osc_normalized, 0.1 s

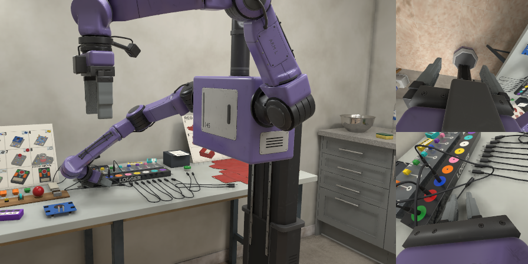R 327 -598 27, -75 -39 -53, -46 89 0, 22. L 536 151 429, 0 0 -100, 0 -100 0, 94. Base. Camera 722 899 503, -49 -85 -16, -87 50 1

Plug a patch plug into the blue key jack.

[-0.027, -0.013, -0.003, 0.000, 0.000, 0.000, 0.53, 0.000, 0.000, 0.000, 0.000, 0.000, 0.000, -1.00, 0.000, 0.000, 0.000]
